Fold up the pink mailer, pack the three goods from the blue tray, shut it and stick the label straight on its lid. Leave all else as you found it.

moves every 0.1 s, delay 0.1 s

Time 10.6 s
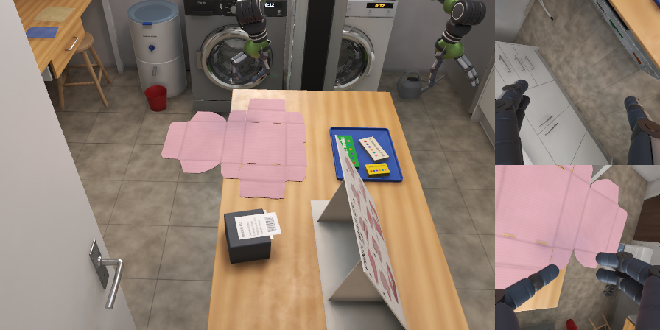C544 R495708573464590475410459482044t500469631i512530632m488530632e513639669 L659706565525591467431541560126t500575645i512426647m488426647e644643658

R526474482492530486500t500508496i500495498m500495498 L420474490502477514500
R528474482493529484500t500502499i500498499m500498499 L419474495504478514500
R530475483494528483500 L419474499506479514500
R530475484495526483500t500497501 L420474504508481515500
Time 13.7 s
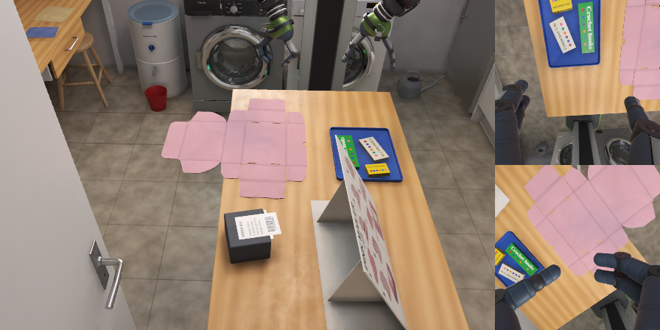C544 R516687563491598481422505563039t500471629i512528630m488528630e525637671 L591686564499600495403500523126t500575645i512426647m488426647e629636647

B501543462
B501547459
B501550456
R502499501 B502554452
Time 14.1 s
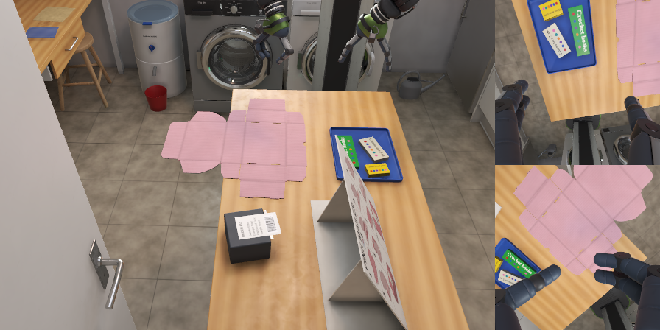C544 R513687569489598482430505571039t500471629i512528630m488528630e535637675 L587686561499600495406500534126t500575645i512426647m488426647e636635639

B502557449
B502561447
B502563445
B502565443
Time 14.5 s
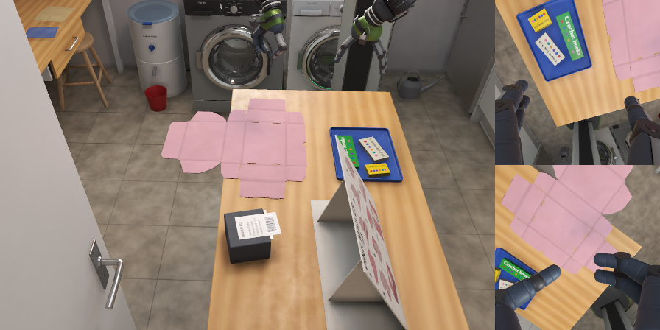C544 R510687578486598484444505583039t500471629i512528630m488528630e548637679 L581686558498600495413500550126t500575645i512426647m488426647e642635627

B502566441
B503568440
B503569439
B503570439
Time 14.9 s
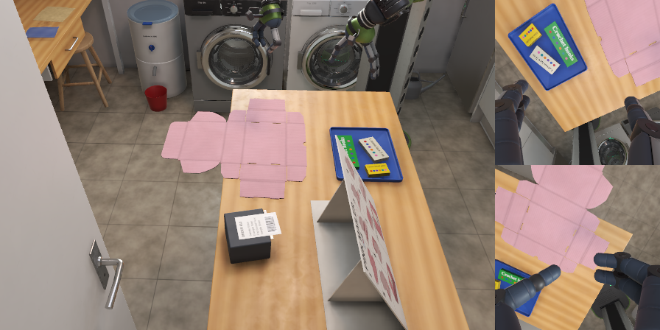C544 R508687588484598487458505590039t500471629i512528630m488528630e564637681 L576685556497600496422500563126t500575645i512426647m488426647e647635612

B502570438
B503570438
B503570439
B503569440
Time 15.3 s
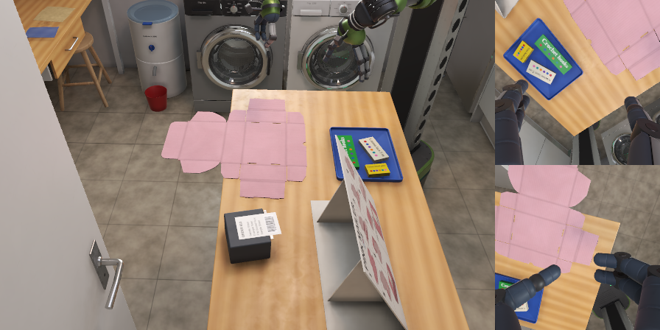C544 R509687599481598491477505597039t500471629i512528630m488528630e581637679 L568685555496600496437500578126t500575645i512426647m488426647e649635597

B502567441
B502565443
B502563444
B502561446
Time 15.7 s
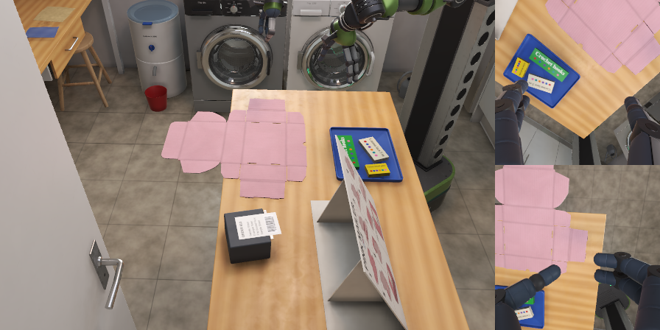C544 R511687608480598494493505600039t500471629i512528630m488528630e596637675 L562686554496600497450500587126t500575645i512426647m488426647e649635582

B502558449
B502555452
B501551455
B501548458
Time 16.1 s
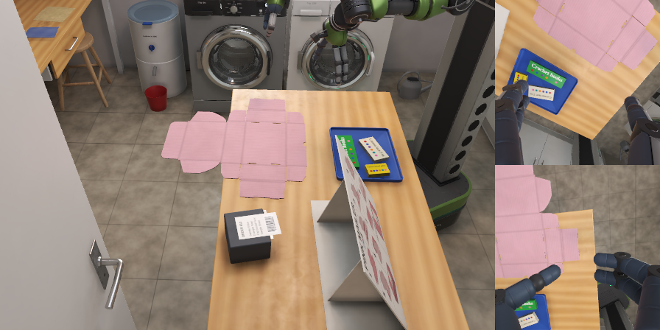C544 R514687616479598497508505600039t500471629i512528630m488528630e608637670 L557686555495600498464500593126t500575645i512426647m488426647e646635570

B501544461
B501539465
B500534470
B500530474
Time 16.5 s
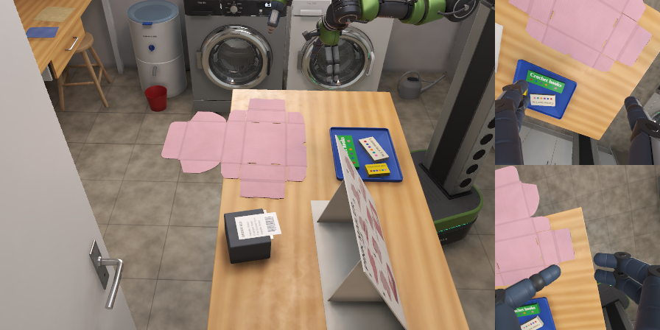C544 R517687622479598499519505598039t500471629i512528630m488528630e616637665 L552686557495600499474500597126t500575645i512426647m488426647e644635562

B500526477
B500521482
B500515487
B500510491
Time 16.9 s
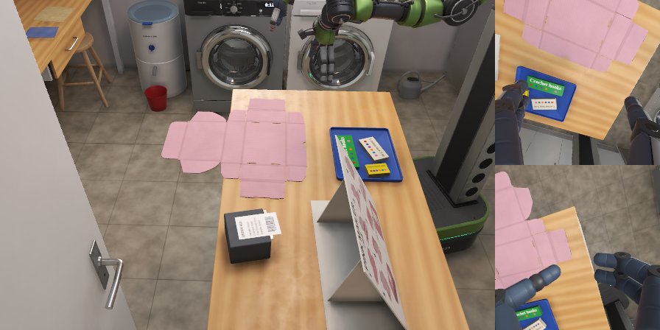C544 R519687625479598501525505597039t500471629i512528630m488528630e620637662 L550686557495600499481500598126t500575645i512426647m488426647e642636557

hold
hold
hold
hold
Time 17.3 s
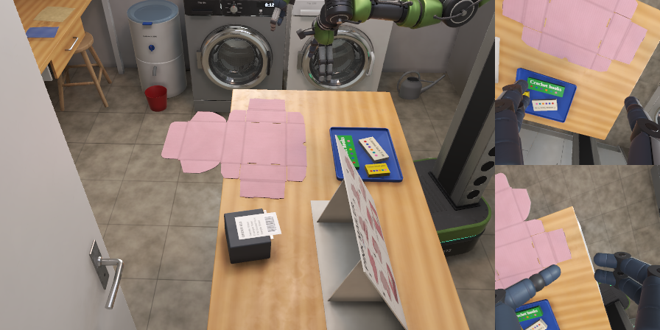C544 R519687626479598501526505596039t500471629i512528630m488528630e620637662 L550686558495600499482500598126t500575645i512426647m488426647e642636557

hold
hold
hold
B502504497
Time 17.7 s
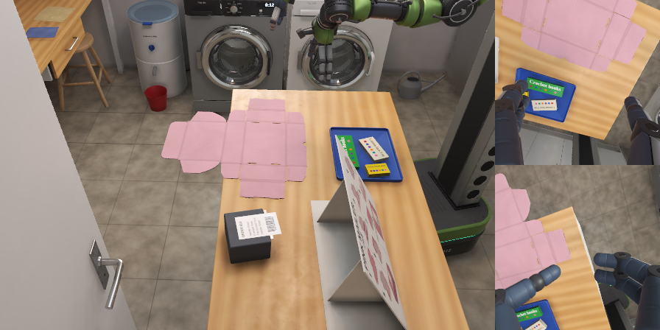C544 R519687626479598501526505596039t500471629i512528630m488528630e620637662 L550686558495600499482500598126t500575645i512426647m488426647e642636557

B506514491
B511526483
B516537476
B521546471
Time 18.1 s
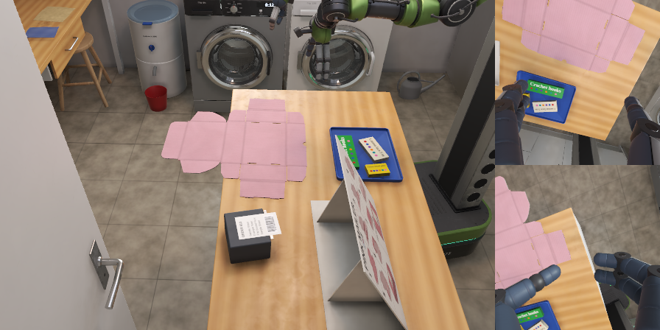C544 R518687627479598501530506595039t500471629i512528630m488528630e620636656 L546685558495600498485501599126t500575645i512426647m488426647e636635550

B525553467
B526556464
B526557463
B526555464
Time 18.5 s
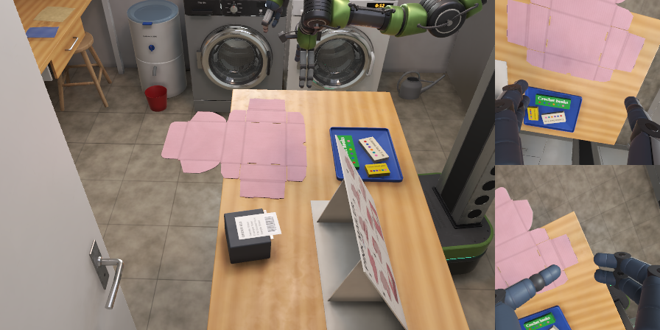C544 R511688621479598504539505592039t500471629i512528630m488528630e617637642 L533686550495600500495500600126t500575645i512426647m488426647e622635535

B524550467
B520542472
B515533478
B510523485
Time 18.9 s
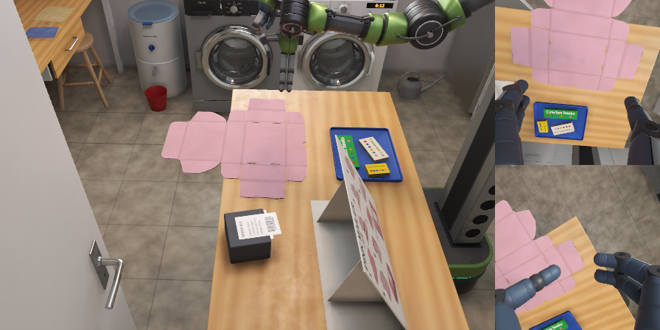C544 R506688619480598506548505588039t500471629i512528630m488528630e613637631 L521686546495600500505500600126t500575645i512426647m488426647e609636524

B504511493
hold
hold
hold
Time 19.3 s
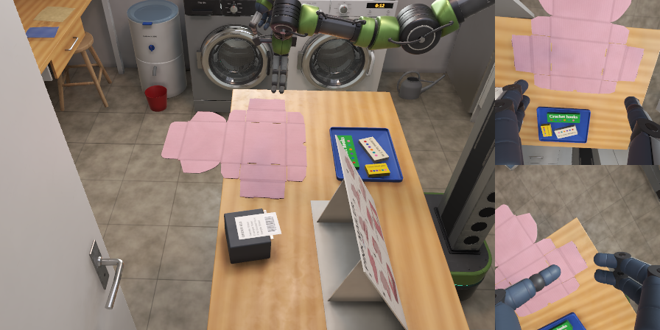C544 R505687619480598506550505587039t500471629i512528630m488528630e613637629 L519686546495600500507500600126t500575645i512426647m488426647e608636522

hold
hold
hold
hold
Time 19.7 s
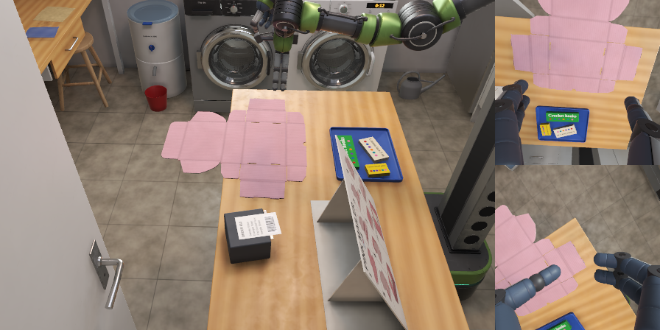C544 R506688620480598506550505587039t500471629i512528630m488528630e613637629 L519686547495600500507500600126t500575645i512426647m488426647e607635522

hold
hold
hold
hold
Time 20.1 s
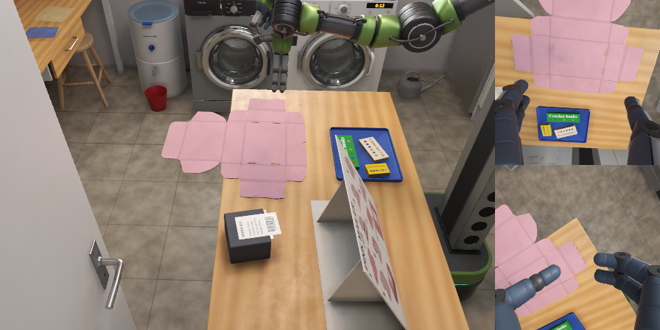C544 R506687619480598506550505587039t500471629i512528630m488528630e613637629 L519686546495600500507500600126t500575645i512426647m488426647e607636522

hold
R501500499 L501500499
R502503499e497500500 L502503499e497500500
R502508500e497505500 L502508500e497506500
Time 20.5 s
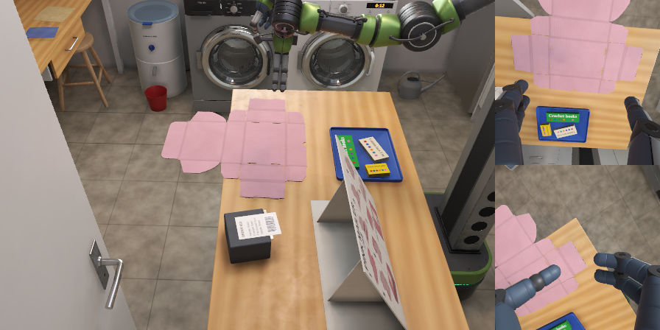C544 R505688619480598506550505587039t500471629i512528630m488528630e613637629 L519686546495600500507500600126t500575645i512426647m488426647e607636522

R503514500e497512500 L503515500e497512500
R502520500e497517500 L502520500e497517500
R502526500e497520500 L502526500e497520500
R501530500e497521500 L501530500e497521500
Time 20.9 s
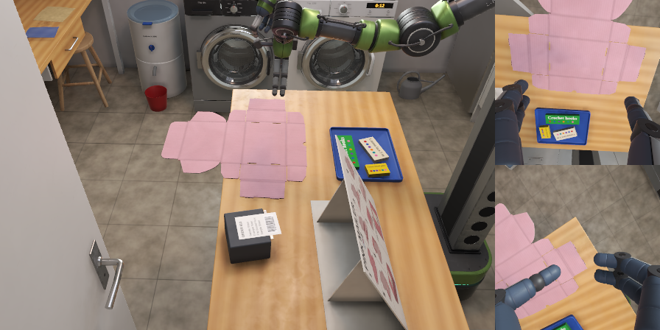C544 R506693619480598506550505587039t500471629i512528630m488528630e613644629 L519692546495600500507500600126t500575645i512426647m488426647e607642522

R501528500e497521500 L501529500e497521500
R501525500e497521500 L502526500e497521500
R502524500e497521500 L502524500e497521500
R502524500e497521500 L502524500e497521500
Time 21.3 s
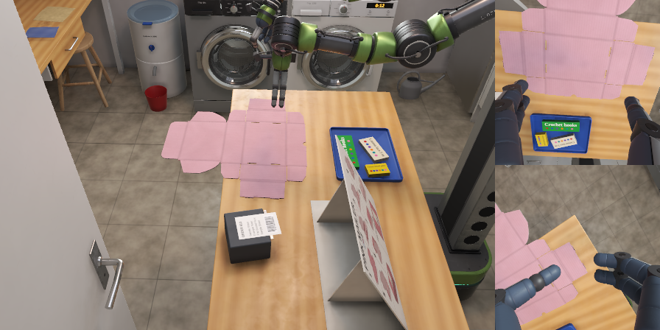C544 R505704619480598506550505587039t500471629i512528630m488528630e613652629 L519702546495600500507500600126t500575645i512426647m488426647e607651522

R502524500e497522500 L502524500e497521500
R502524500e497522500 L502524500e497522500
R502525500e497522500 L502525500e497522500
R502525500e497522500 L502525500e497522500
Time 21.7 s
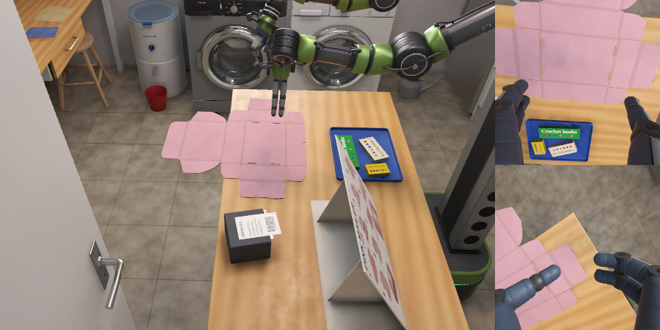C544 R506712619480598506550505587039t500471629i512528630m488528630e613661629 L519711546495600500507500600126t500575645i512426647m488426647e607660522

R502525500e497522500 L502525500e497522500
R502523500e497522500 L502523500e497522500
R502523500e497521500 L502523500e497521500
R501524500e497520500 L501524500e497520500
